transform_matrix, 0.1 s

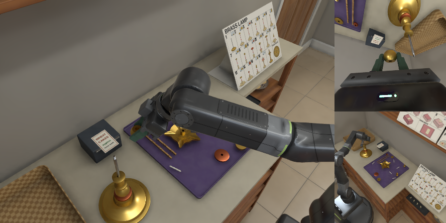R 611 181 282, 54 29 -79, -48 88 -1, 36. Base. Camera 265 489 835, 43 -54 -72, -78 -63 1
matrix: -0.691 -0.482 0.538 0.611 -0.386 0.876 0.289 0.181 -0.610 -0.008 -0.792 0.282; gripper: 0.036
base: 0.000 0.000 0.000

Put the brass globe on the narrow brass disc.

matrix: -0.669 -0.528 0.524 0.609 -0.416 0.849 0.324 0.236 -0.616 -0.001 -0.788 0.299; gripper: 0.000
